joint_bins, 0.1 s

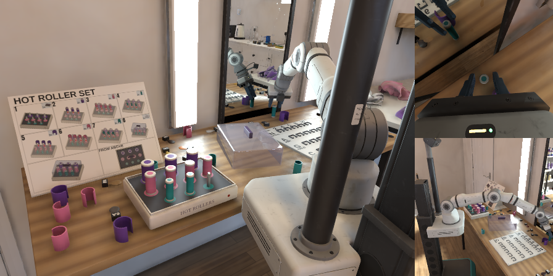R joints 17 70 45 5 34 -8, 881 -236 65, 50 -10 -86, -20 -98 0, 40. Torso joints 489. Base. Camera -446 467 533, 88 -23 -41, -24 -97 3

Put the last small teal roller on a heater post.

128 129 128 128 127 128 92 128 128 128 128
